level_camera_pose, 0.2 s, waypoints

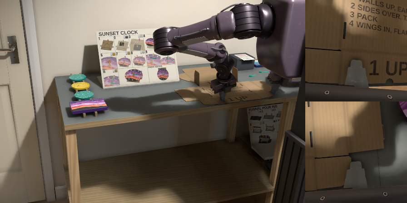R 618 680 1667, -13 94 32, 95 3 31, 0. L 345 677 1575, 10 91 40, 93 -24 29, 0. Base. Camera 695, 1 41 91, 100 -2 0
R655670667487594532595503531000 L586669644510591540593476529000 B500500500

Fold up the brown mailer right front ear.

R652667666481594529595509531001 L587671644511591540592476529000
